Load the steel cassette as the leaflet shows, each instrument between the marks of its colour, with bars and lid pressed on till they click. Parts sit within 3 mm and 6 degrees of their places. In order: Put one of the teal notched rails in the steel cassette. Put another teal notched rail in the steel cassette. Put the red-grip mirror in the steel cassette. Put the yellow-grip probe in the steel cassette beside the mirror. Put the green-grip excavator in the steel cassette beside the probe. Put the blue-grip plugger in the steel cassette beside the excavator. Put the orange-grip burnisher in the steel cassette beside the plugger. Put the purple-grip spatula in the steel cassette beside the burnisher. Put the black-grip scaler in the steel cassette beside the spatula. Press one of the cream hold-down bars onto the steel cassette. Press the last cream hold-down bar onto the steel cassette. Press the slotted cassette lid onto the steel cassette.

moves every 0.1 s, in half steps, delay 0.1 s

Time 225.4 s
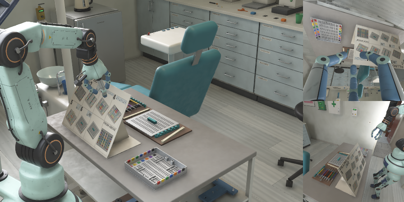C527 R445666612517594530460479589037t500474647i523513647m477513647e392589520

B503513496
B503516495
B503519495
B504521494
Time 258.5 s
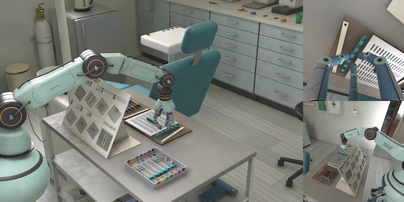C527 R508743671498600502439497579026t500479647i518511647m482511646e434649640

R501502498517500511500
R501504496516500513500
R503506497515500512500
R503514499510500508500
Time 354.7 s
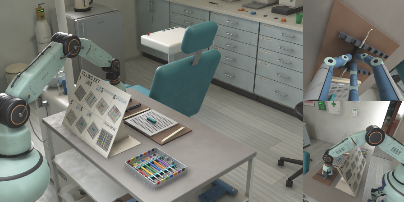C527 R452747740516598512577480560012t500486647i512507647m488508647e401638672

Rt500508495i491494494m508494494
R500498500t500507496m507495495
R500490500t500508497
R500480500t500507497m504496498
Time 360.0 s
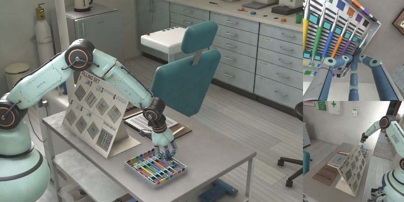C527 R509742609521596517576473558003t500489646i507505645m493506644e429626605

hold
hold
R498506499
R498512499500498500500
R500514500
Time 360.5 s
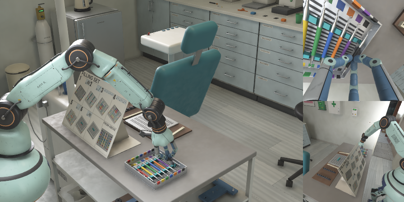C527 R509743610521596517576473559003t500489646i507505645m493506644e430627605

R500510500
R500506500
R500504500
hold
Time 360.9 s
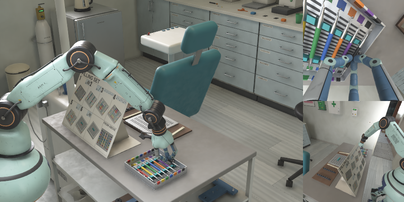C527 R509745610521596517576473559003t500489646i507505645m493506644e431628605

R500502500
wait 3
Rm501498499
Rt500500499i502500500m498500500
Rt500497501i506502502m494502502
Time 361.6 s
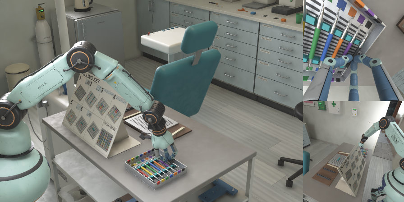C527 R509746610521596517576473559003t500489646i507505645m493506644e431628605

Rt500495501i507503502m494502502
Rt500496501m495502502
Rm495502502
R500498500m495502502
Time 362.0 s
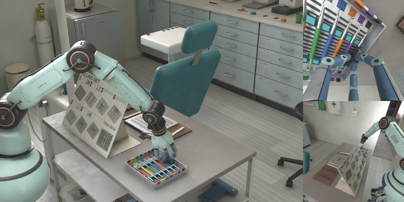C527 R508746610521596517576473559012t500484646i512507646m489507645e431628605

R502496501i503501501m494502502
R502496501i503501501m495503502
Ri501500501m495503502
hold
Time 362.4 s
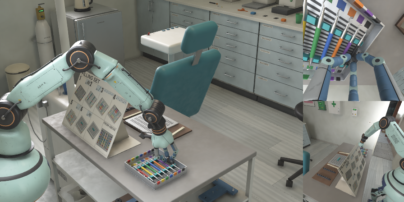C527 R509745610521596517576473559016t500484646i515508647m486508646e430628605

R500500500i499500500
hold
R502492501t500496500i503502499m492504501
R503480503500502500500i504502500m492505501
R504470523500508500500
R507468554501520498500m501500499
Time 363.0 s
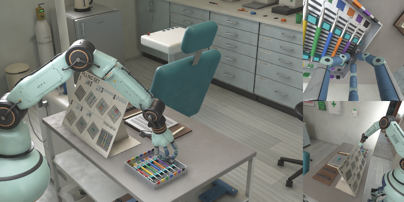C527 R509743610521596517576473559024t500481646i516509646m480511647e430627606

R513472576501528496500t500499500m503498499
R516476590501532496500
R514482585503534497500m502499500
R512486573504536495500
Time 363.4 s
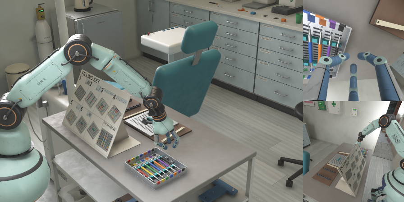C527 R511737625526596513585471543026t500479646i518510647m481511647e427624614

R511488560506536496500
R508490546509534499500
R506494533510534502500
R503496519508534501500
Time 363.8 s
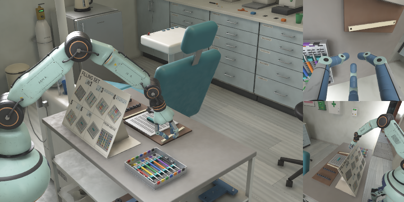C527 R514734639531595510593468518025t500479646i518510647m482511647e425623621

R501498509509534504500
R500500504511534504500
R502502505509534506500
R504502512507534509500
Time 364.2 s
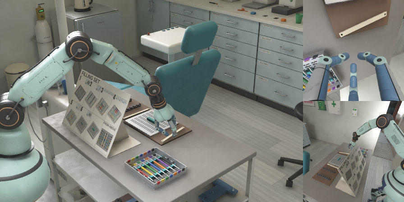C527 R514733641531595509595470490025t500479646i518510647m482511647e425624623

R505504521506534511500
R505506530505532515500
R508506540504530517500
R513508548503530520500
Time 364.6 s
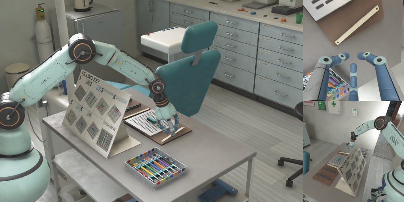C527 R515734646524597506591479465025t500479646i518510647m482511647e428628626

R513508555500530522500
R513510559498530521500
R513512555499526519500
R511518547497522518500
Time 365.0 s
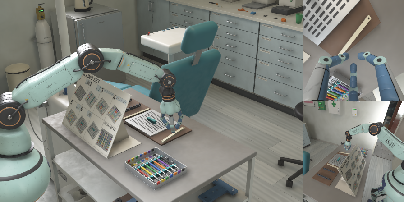C527 R517736657510599502583493445025t500479646i518510647m482511647e434642632

R508522533497516512500
R503526519500508506500
R502520507
R502512501
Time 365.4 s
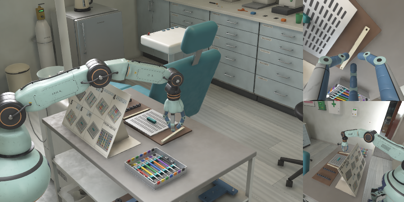C527 R518740665500600500576500435025t500479646i518510647m482511647e439659637

R500508500500500500500
R500506500
hold
hold
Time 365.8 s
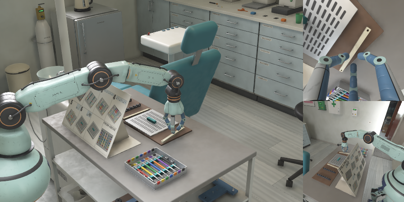C527 R519742665500600500576500435025t500479646i518510647m482511647e439661637

hold
R500502500
hold
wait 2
R500512500
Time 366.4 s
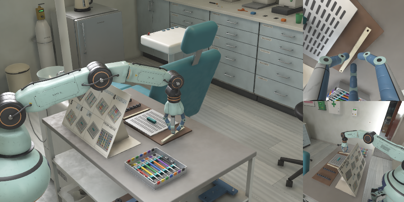C527 R519743665500600500576500435025t500479646i518510647m482511647e439661637

R498524499500502500500
R498528499
R500522500
R500514500
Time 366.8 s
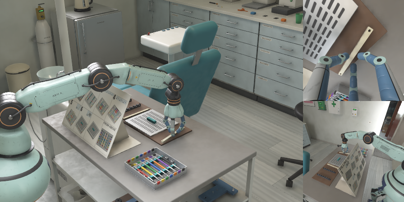C527 R518747665500600500575500434025t500479646i518510647m482511647e439663637

R500510500
hold
R500504500
R500506500
Rt500505500i496498500m504498500
Rt500503499i496498498m505498498
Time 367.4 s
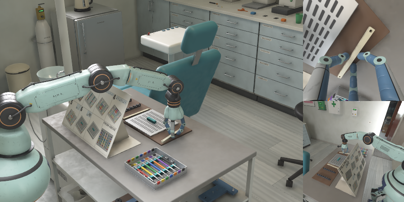C527 R518749665500600500575500434025t500479646i518510647m482510647e440664637

Rt500504498i493497497m507496497
R500506500t500504498i493497497m508496497
R500502500t500503499i496497499m504497499
R502492501i499497500m501498500
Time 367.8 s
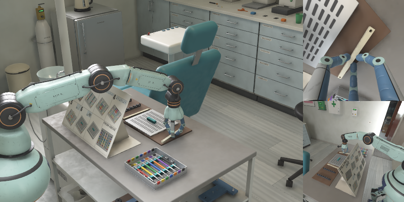C527 R518749665500600500575500434016t500483645i512508645m487508645e440664637

R502482501
R500476500t500504499
R498476499m501497499
R500480500
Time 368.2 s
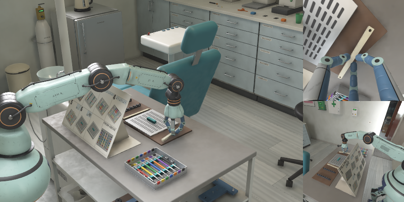C527 R518746665500600500575500434015t500483646i512507645m487508645e439662637

R500488500
R500494500
Rt500505498i499496499m500497500
hold
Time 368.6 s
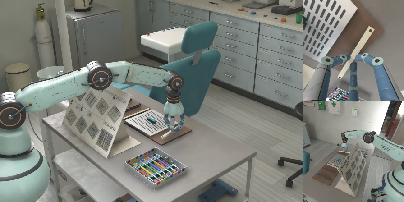C527 R518743665500600500575500434015t500483646i512507645m487508645e439660637

R500500500
hold
hold
hold
R498490493501500496500
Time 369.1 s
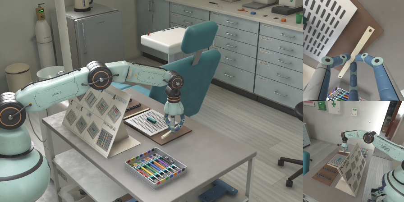C527 R518743665500600500575500434015t500483646i512507645m487508646e439660637

R495480481502502490500
R488472461505504481500
R480470443506504474500
R473468427507504471500
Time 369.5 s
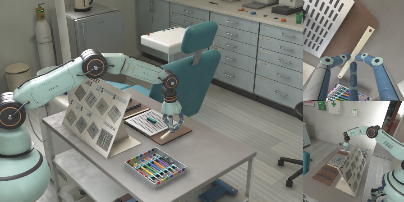C527 R517738659511599503574494432015t500483646i512507645m487508646e435646634

R470472417509506467500
R469480410507508472500
R471486405504508480500
R474496402501510492500
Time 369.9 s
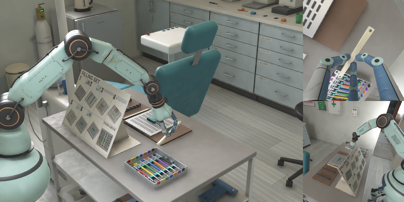C527 R511733640533594507567482428015t500483646i512507645m487508646e424623624

R474504402497510503500
R474508402495510513500
R474506402494508521500
R474504404493508529500
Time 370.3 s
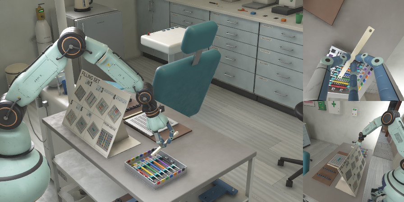C527 R505733618529596503563483424015t500483646i512507645m487508646e421617615

R473504405493506534500
R478512420493506529500
R484518438493504523500
R489520463496502516500
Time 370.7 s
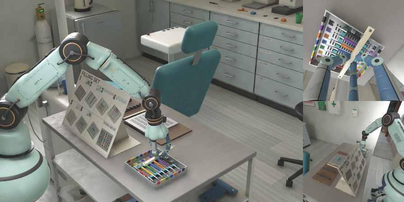C527 R500735599508600498562493422015t500483646i512507645m487508646e425620607

R496520483
R500516496
R500510500
hold
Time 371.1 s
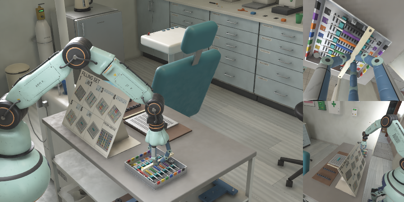C527 R499739595504600497562495421015t500483646i512507645m487508646e428624604

R500504500
hold
hold
hold
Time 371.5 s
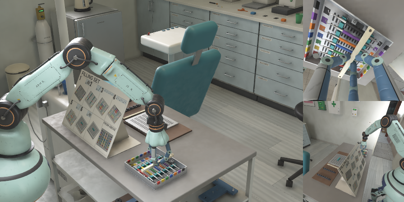C527 R499740595504600497562495421015t500483646i512507645m487508646e428625604

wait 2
R500510500500502504500
R502520501503502508500
R503522499504500506500
R503520499502500505500
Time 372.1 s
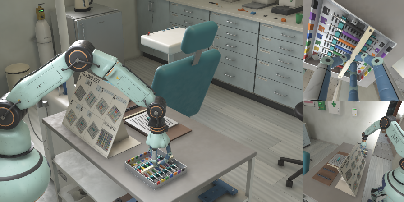C527 R499742595500600498561498421015t500483646i512507645m487508646e430627604

R500514500
R500510500
Ri500497499m500497499
R500502500
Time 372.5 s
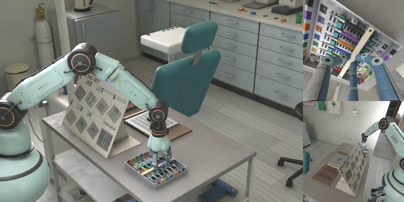C527 R499745595498600499561500421015t500483646i512507645m487508646e432630604

hold
R500502500
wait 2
Rt500503499i500498500m500498500
Rt500501500i500499500m500499500
Rt500499500i501501500m499501500
Rt500498500i502501500m498501500
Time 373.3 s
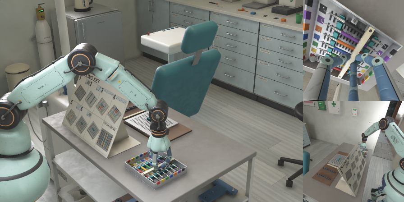C527 R499745595498600499561500421015t500483646i512507645m487508646e432630604

hold
Rt500499500
Ri501500500m499500500
R500490500
R499482502
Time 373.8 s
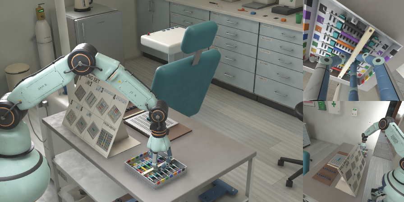C527 R499746595498600499561500421019t500480646i514508645m485509646e432630604

R489484511501498498500i501500500m499500500
R482492519501496496500i502501501m498501501
R487504516t500499500i503501501
R494516509i502501501
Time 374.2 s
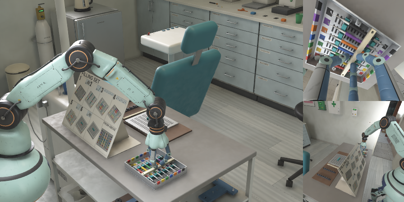C527 R497743597500600499562499422020t500480646i515509645m484509646e429626605

R499522502m499501500
R497526501502500501500i502501501
R497526501m499501501
R497522501i503502502
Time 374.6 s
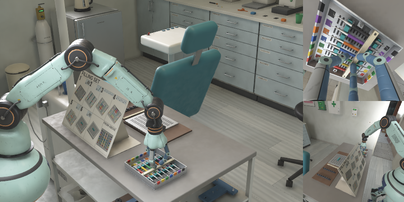C527 R496744598501600499562498422022t500480646i516509645m483509645e429626605

R499510502m498501503
R499496504i503503503m498502503
R499486502i504502503
R500478500i502501501
